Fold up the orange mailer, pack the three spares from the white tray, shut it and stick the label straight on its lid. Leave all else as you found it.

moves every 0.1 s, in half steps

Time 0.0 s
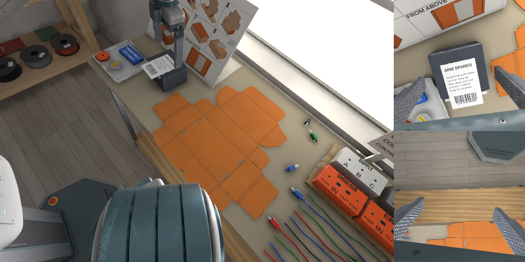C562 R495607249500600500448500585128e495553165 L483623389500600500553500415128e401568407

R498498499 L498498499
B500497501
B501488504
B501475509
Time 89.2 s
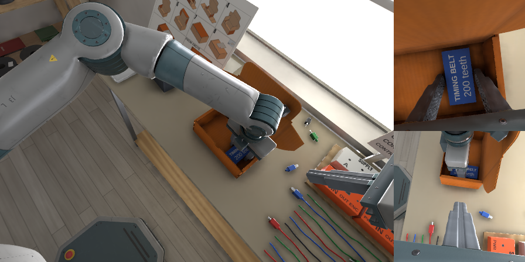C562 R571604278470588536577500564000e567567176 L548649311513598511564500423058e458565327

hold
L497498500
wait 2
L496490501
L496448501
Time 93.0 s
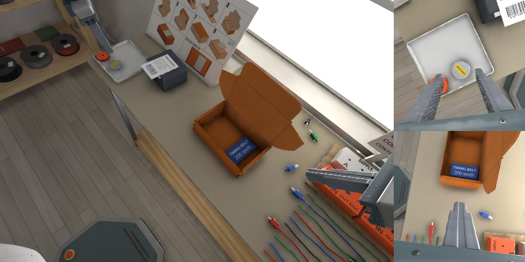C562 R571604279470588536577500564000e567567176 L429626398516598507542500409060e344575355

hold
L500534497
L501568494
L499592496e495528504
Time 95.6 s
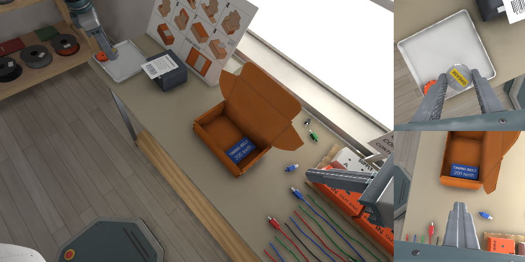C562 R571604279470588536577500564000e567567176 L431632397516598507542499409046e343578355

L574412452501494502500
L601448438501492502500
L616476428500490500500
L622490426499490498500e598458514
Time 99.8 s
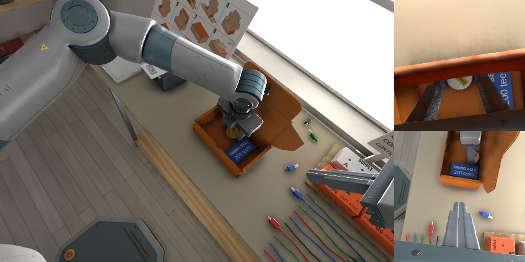C562 R572604278470588536577500564000e567567176 L542649327514598511563500423055e450566336

L496404501e497458487
L487370506e489440486
L472364512e474436493
L440390530e447448517
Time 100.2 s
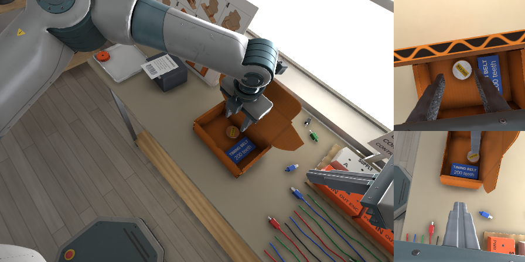C562 R571604278470588536577500564000e567567176 L540629328514598511563500423055e447557334

L409424549e419460539
L385460564498500501500e398478558
L373482568e389490563
L370494570497498502500e386500560
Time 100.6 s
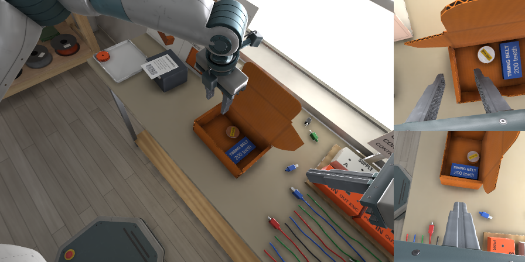C562 R571604279470588536577500564000e567567176 L522621339514598511563500423055e430551342

L370498570497498505500e387506554
L369500573495498507500e388512548
L369500573495498507500e391516543
L369502573495498507500e389520537
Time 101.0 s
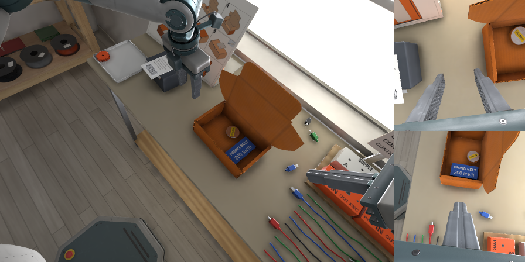C562 R571604279470588536577500564000e567567176 L500622351511599509564499423055e409552351

L369500573495498507503e392520532
L371500572495498507500e393522526
L371500572495498507500e397524521
L371500572495498507500e400528516
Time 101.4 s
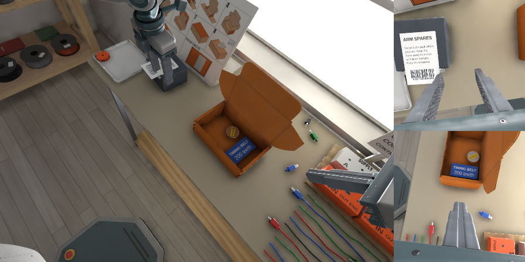C562 R571604279470588536577500564000e567567176 L478622364508599506565499424058e390555356

L372498574495498507500e403528510
L372500574496498508500e407530508
L371500572496498508500e411530504
L371500572496498508500e416530500
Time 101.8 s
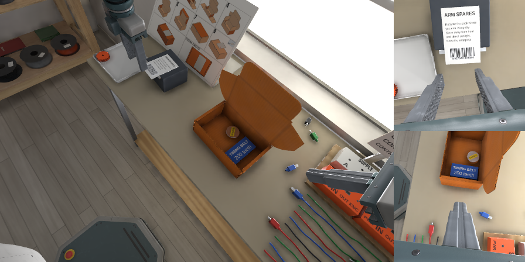C562 R571604279470588536577500564000e567567176 L457622377505600503566499425058e372560358

L371500572e419530498
L374500572497498505500e425530496
L375500574497498505500e431530494
L380504580497498505500e444528494
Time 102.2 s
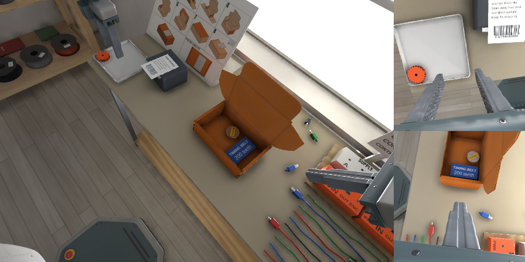C562 R571604279470588536577500564000e567567176 L436622389502600501567499425058e357566357

L386510588e459526497
L393516597
L405520599501500504500
L434516571
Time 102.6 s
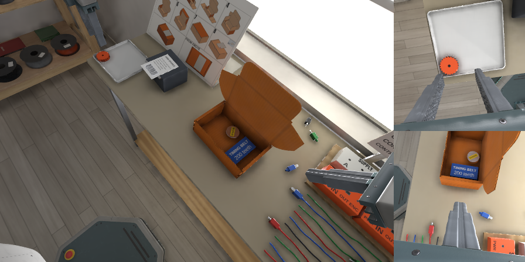C562 R571604279470588536577500564000e567567176 L418626406501600499567499426058e350571356

L466508537
hold
hold
hold
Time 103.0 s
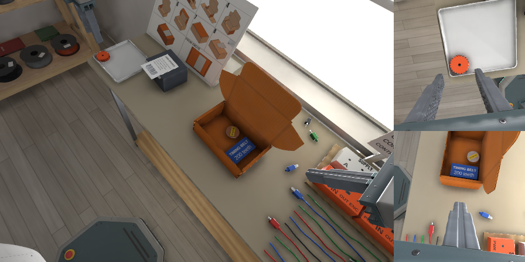C562 R571604279470588536577500564000e567567176 L416626409500600500567500426058e349572356

hold
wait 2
L503496495
hold
L503496495
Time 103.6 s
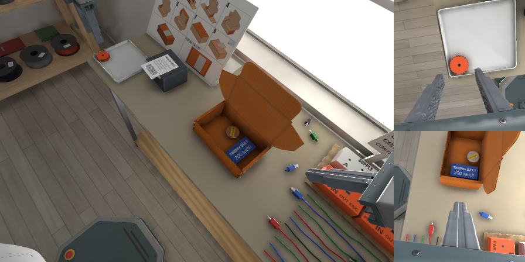C562 R571604279470588536577500564000e567567176 L416626408500600500567500426058e349572356

hold
hold
hold
L500534497500500500503
L499568496
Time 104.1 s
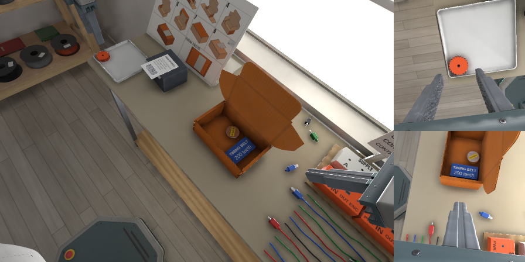C562 R571604279470588536577500564000e567567176 L416629408500600500567500426061e350572356

L498588497e492530503
L498584497e495524504
L499570498
L499558496
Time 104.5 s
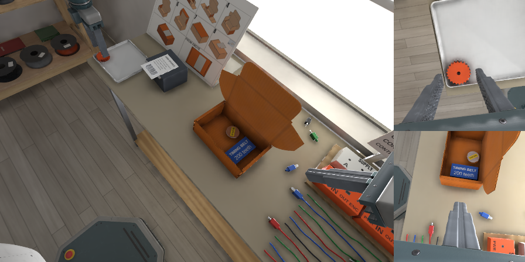C562 R571604279470588536577500564000e567567176 L416643408500600500567500426061e348576357

L499544498
L499530498
hold
L501504494
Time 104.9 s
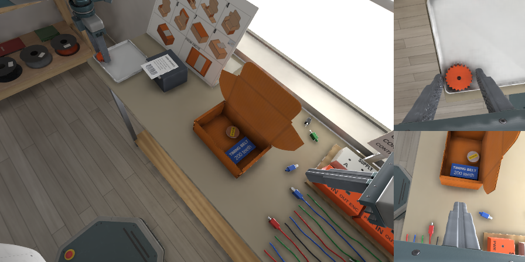C562 R571604279470588536577500564000e567567176 L416648408500600500567500426061e348579357

L507498489
L513498482
L518498478
L518498478
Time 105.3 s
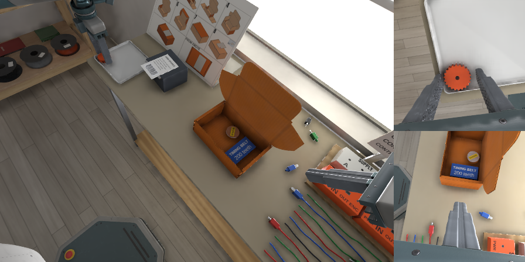C562 R571604279470588536577500564000e567567176 L418648406500600500567500426061e348579357

L513498484
L507498489
hold
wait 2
L499494498
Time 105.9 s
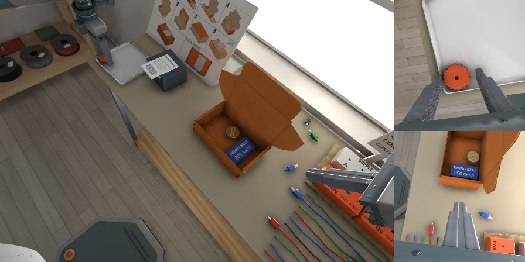C562 R571604279470588536577500564000e567567176 L419648405500600500567500426061e348579357

L499492498
hold
L502494496
L505498493
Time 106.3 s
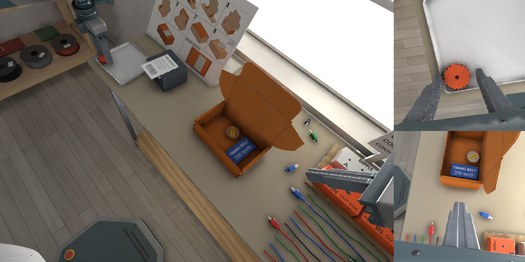C562 R571604279470588536577500564000e567567176 L419648405500600500567500426061e348579357

L510498490
L512500486
L512500483
L510500484
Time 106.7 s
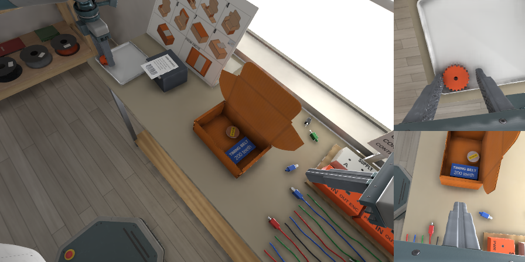C562 R571604279470588536577500564000e567567176 L421648403500600500567500426061e349579357

L510502487
L505504491
L502506496
L499504498
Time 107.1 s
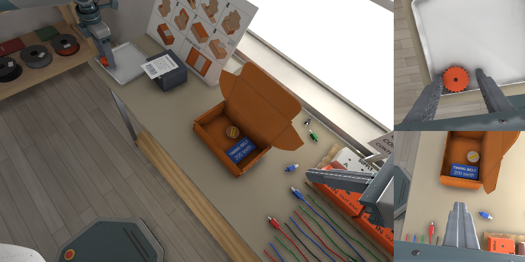C562 R571604279470588536577500564000e567567176 L422649402500600500567500426061e349579358

L499502498
hold
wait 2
L496496498500500500492
hold
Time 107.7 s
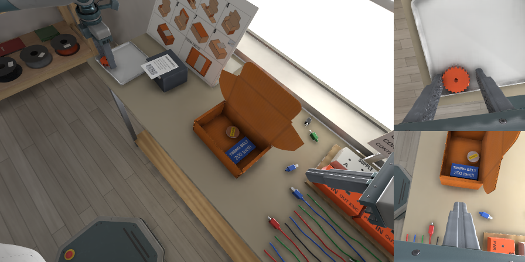C562 R571604279470588536577500564000e567567176 L422650402500600500567500426061e349579358

hold
L499488498
L501448502e512474498
L510400503
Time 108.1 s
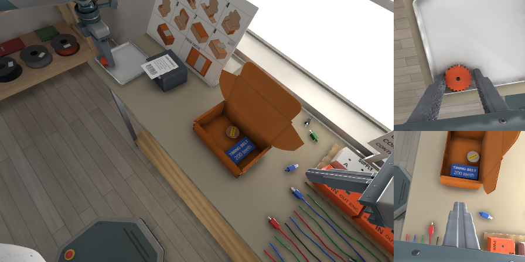C562 R571604279470588536577500564000e567567176 L422648402500600500567500426053e349578357

L525366496502500499492
L542364479500500500500
L571398454500500500492e558444502
L597436433
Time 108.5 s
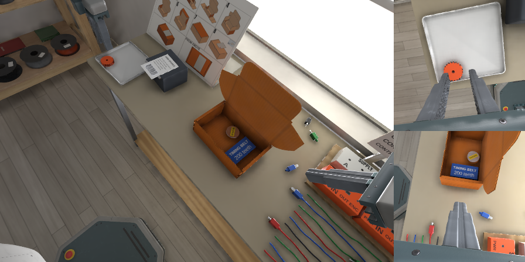C562 R571604279470588536577500564000e567567176 L428627400501600500567500426037e354570357

L615470416500502500492
L623488407
L623496405500504500492e593466505
L623498405
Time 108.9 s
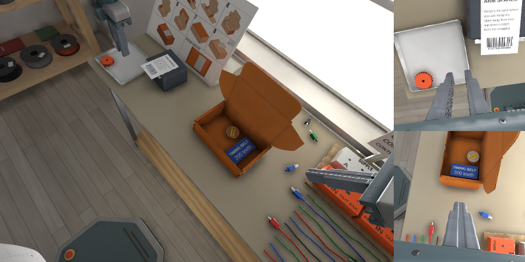C562 R571604279470588536577500564000e567567176 L448623386500600500566500425021e367563358

L623496405500502500492
L623498405499502498500
L625498406499502498494e613476492
L623498407499502498500e617476486
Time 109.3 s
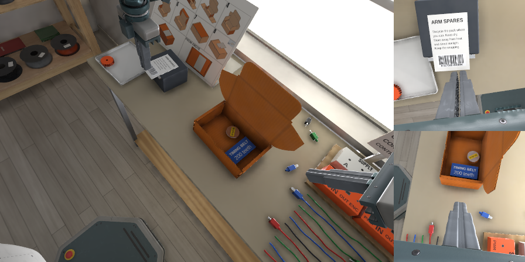C562 R571604279470588536577500564000e567567176 L469623370500600500565501424004e385558358

L623498407499502498497e622476480
L622498406e624484476
L622498406e626486469
L623498407e628490462
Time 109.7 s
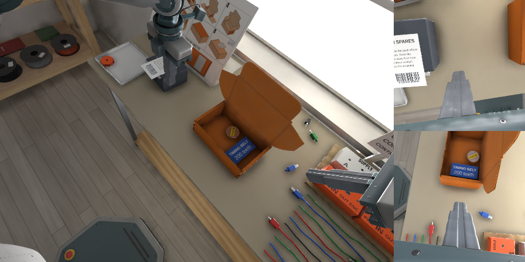C562 R571604279470588536577500564000e567567176 L490623355500600500564500423000e405554354

L623502407499502498500e630494455
L623506407
L624508409
L620512410
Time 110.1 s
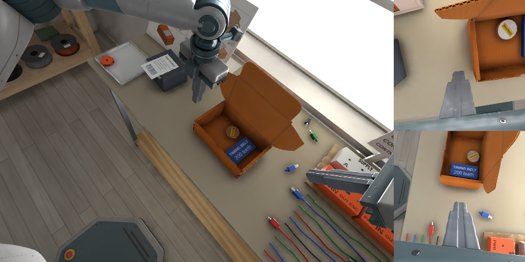C562 R571604279470588536577500564000e567567176 L511624340499600499564500423000e426553346

L606526418e615518442
L585540430502500499500
L554534455
L524520479
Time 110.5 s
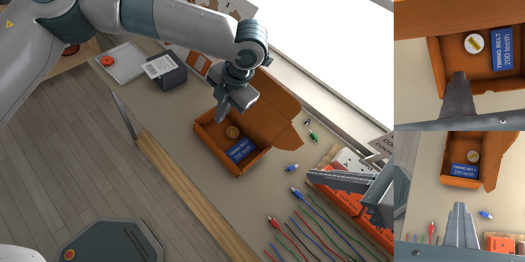C562 R572604278470588536577500564000e567567176 L527630327499600500564501423000e443556337

hold
L497500500
hold
hold
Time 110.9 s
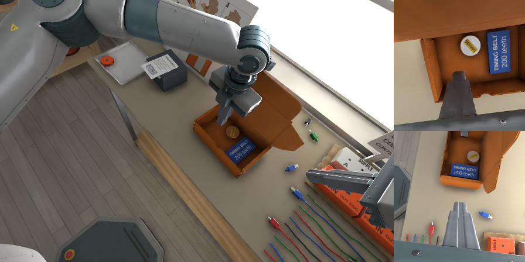C562 R571604279470588536577500564000e567567176 L528630327500600500564500423000e444557336

hold
hold
L494498502
L492498503
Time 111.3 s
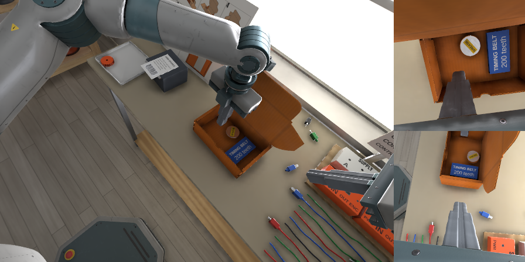C562 R571604278470588536577500564000e567567176 L528630327500600500564500423000e444557336

hold
hold
hold
hold
L458478518500500500518
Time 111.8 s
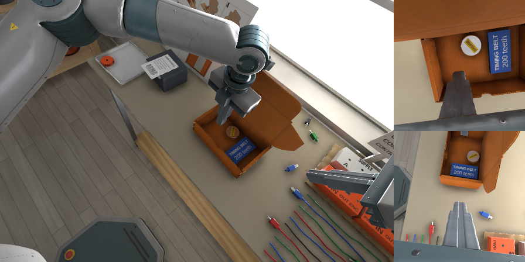C562 R572604278470588536577500564000e567567176 L528630327500600500564500423000e443557337

L419460539500500500530
L386448560e391472553
L374452567499500498507e383474552
L372468571
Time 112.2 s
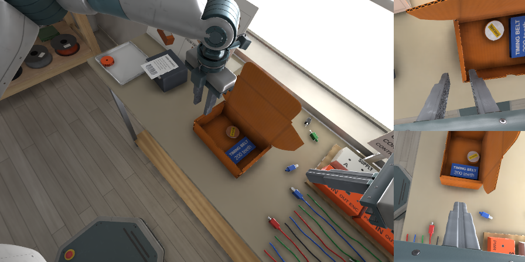C562 R571604279470588536577500564000e567567176 L510623336501600500564500423037e427552344

L373482575498498501504
L374494577
L374498580500498503505e385512538
L373500578501498502500e382514532
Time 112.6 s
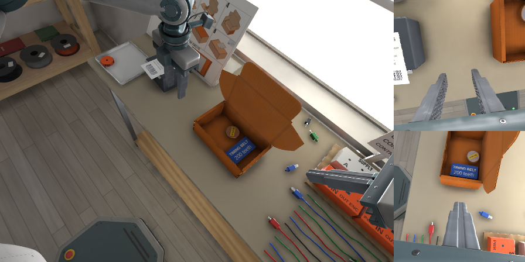C562 R571604279470588536577500564000e567567176 L489622350500600500564500424046e406553353

L373498578500498500504e383516526
L373500578e385524522
L374500580500498500505e388528517
L376500578501498502500e395530512
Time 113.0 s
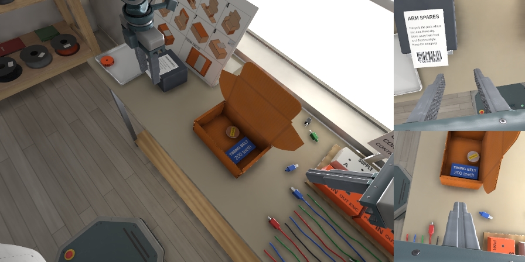C562 R571604279470588536577500564000e567567176 L468622363501600500565499424055e385556357

L374500577501498502505e397532508
L374500577500498503500e403532503
L376502578501498502503e405534499
L380510580e413538497
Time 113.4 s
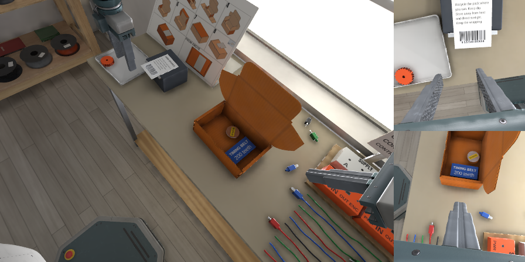C562 R571604279470588536577500564000e567567176 L448623377501600500566499425063e366562357

L384520585501498502500e423540497
L393534590e436542497
L403548593e450544499
L409560595e464542500
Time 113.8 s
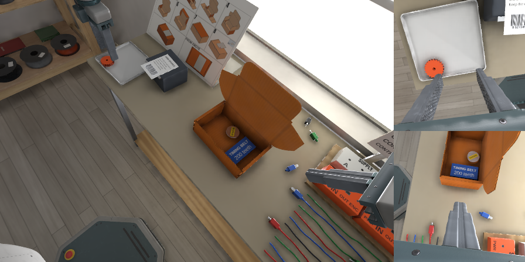C562 R571604279470588536577500564000e567567176 L430629392501600499567499425063e353569357

L418562590
L441546564
hold
L492504509
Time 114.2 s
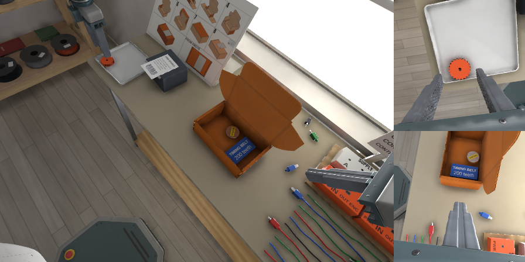C562 R571604279470588536577500564000e567567176 L421636403500600499567499425063e349574356

hold
hold
hold
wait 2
L503496495
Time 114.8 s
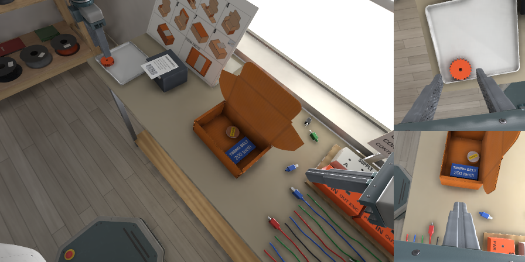C562 R571604279470588536577500564000e567567176 L421636403500600500567500425063e349574357

hold
hold
hold
hold
L499524496
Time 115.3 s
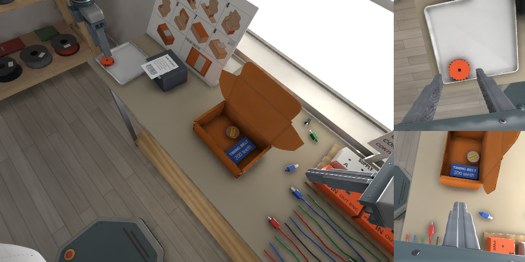C562 R571604279470588536577500564000e567567176 L421636403500600500567500425063e349574357

L498550494
L498564494
L499558496
L500544497
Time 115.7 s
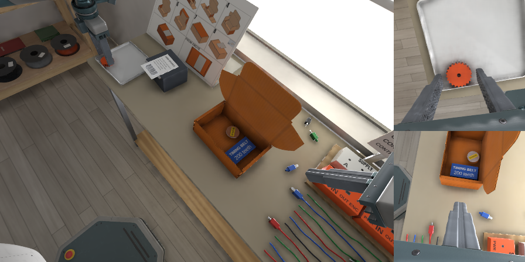C562 R571604279470588536577500564000e567567176 L421646402500600500567500425063e348578357

L500530497
hold
L500504497500498500492
hold
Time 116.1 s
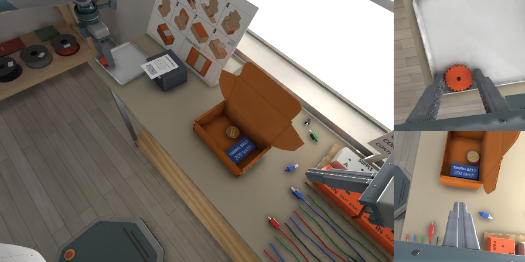C562 R571604279470588536577500564000e567567176 L421649402500600500567500426055e348579357

L499498496500500500492
hold
L499498496500500500492
hold
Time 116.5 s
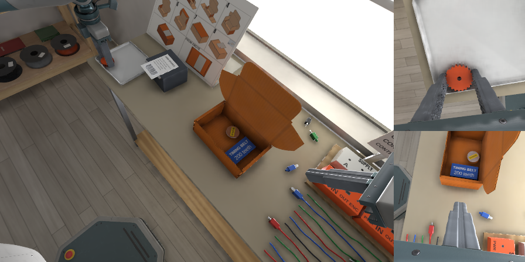C562 R571604279470588536577500564000e567567176 L421650402500600500567500426046e348579357

hold
hold
L499488498500500500492e504488499
L499446498
L503398498
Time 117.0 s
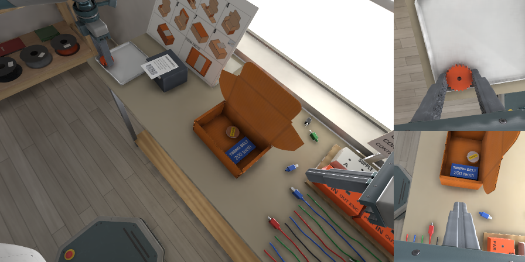C562 R571604279470588536577500564000e567567176 L421646402500600500567500426046e348578357

L517364486
L536364471e537444499
L569396448500502500500e552444502
L596436431e568450505
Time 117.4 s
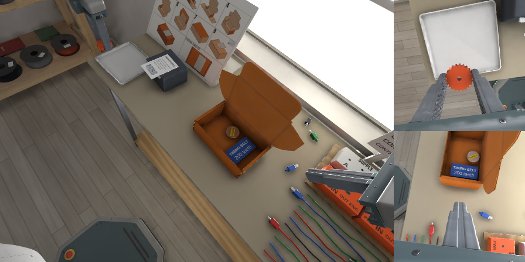C562 R571604279470588536577500564000e567567176 L428625397500600500567500426046e352570357

L615470416e580456508
L626488410500502500500
L626496408
L626498408
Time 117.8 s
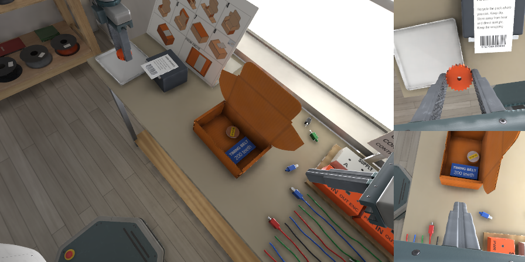C562 R571604279470588536577500564000e567567176 L449623383499600500566501425046e366563358

L626498408499502498500e607472502
L626498408499504498500e613470497
L627498409e618470491
L626498408e621474485
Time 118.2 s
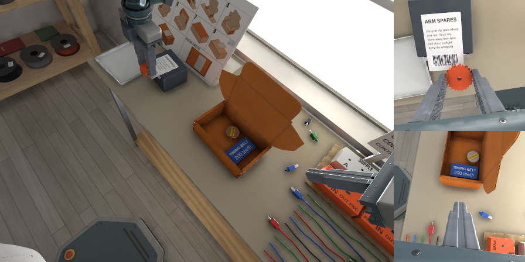C562 R571604279470588536577500564000e567567176 L471623368499600500565500424046e384558357

L627496409
L626496408499502498500
L627498409e632488470
L627500409e631490462
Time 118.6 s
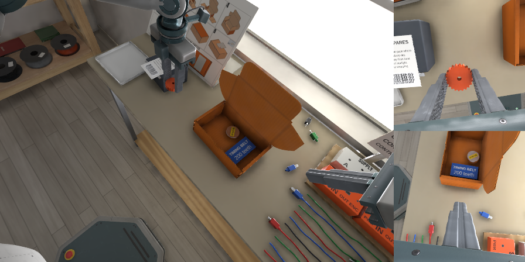C562 R571604279470588536577500564000e567567176 L492623353499600500564500424046e404554354

L624502409502502499500e630492455
L624506409e631500450
L624508409e632506444
L621512411e628512439
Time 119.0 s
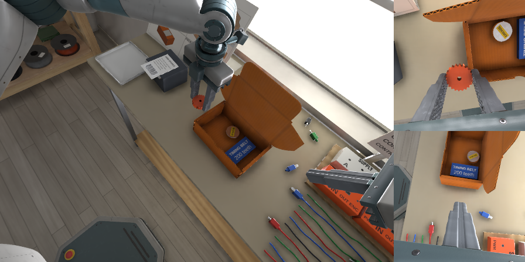C562 R571604279470588536577500564000e567567176 L514624338499600500564501423046e426553345

L606526418e613522443
L588540430e592530452
L554536455e560526470
L525520477
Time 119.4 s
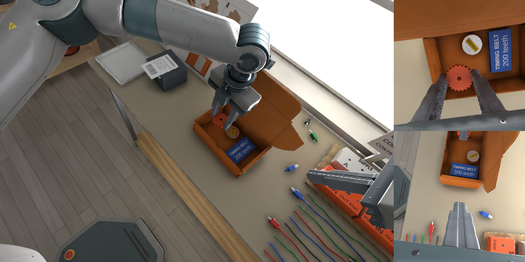C562 R572604278470588536577500564000e567567176 L528630327499600501564501423046e443556337

hold
L496498498499500498500
hold
L497498500
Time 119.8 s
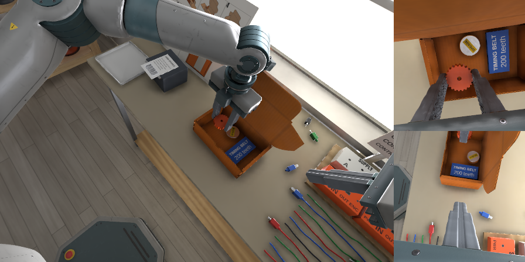C562 R571604279470588536577500564000e567567176 L528630326500600500564500423046e443556337

hold
hold
L494498502
L492498503
hold
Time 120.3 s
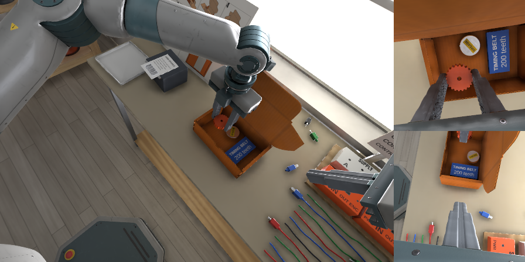C562 R571604278470588536577500564000e567567176 L528630326500600500564500423046e443556337

hold
hold
hold
L497530500500500500490
L497560500
